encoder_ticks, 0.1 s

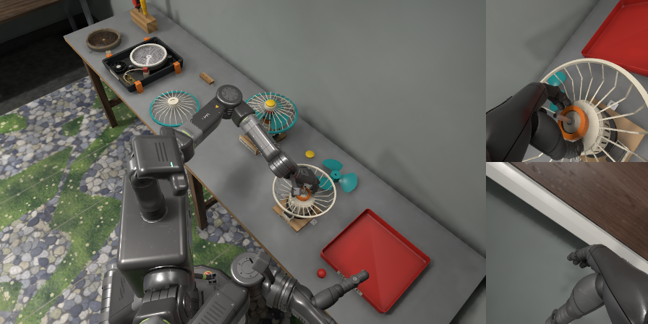R joints 13 132 27 131 -130 81 6, 398 -347 677, 99 3 12, 3 -100 2, 96, tips 15 -12 123, 21 106 124, 4 106 125, -13 107 122, -28 104 102. L joints 89 52 -102 113 46 -69 83, 492 222 128, -1 -1 -100, -98 -18 1, 63, tips 15 -8 124, 23 -86 125, 7 -86 126, -10 -40 66, -21 -39 59. Torso joints 324. Base. Camera 155 -478 1298, 9 59 -80, 99 -13 1
2199,3551,2359,3535,568,2975,2117,96,15,-12,123,21,106,124,4,106,125,-13,107,122,-28,104,102,3059,2640,882,3335,2569,1260,2997,63,15,-8,124,23,-86,125,7,-86,126,-10,-40,66,-21,-39,59,324,0,0,2048

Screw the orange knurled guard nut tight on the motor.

2199,3551,2359,3535,568,2975,2117,96,15,-12,123,21,106,124,4,106,125,-13,107,122,-28,104,102,3034,2542,918,3288,2590,1025,3277,64,15,-8,124,24,-86,125,7,-86,126,-10,-40,65,-21,-39,59,325,0,0,2048
